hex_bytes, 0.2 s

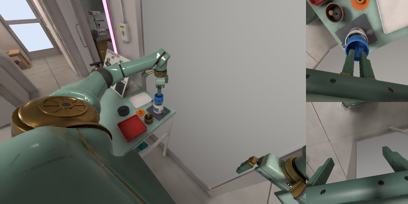R 335 413 59, 0 100 0, -66 0 75, 110. L 38 405 520, 0 100 0, 1 0 100, 13. Base. Head 49 43. Camera 579, 0 68 73, 100 0 0

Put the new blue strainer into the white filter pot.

8008008008008008000007FB7F7825800800800FFF800800800800800
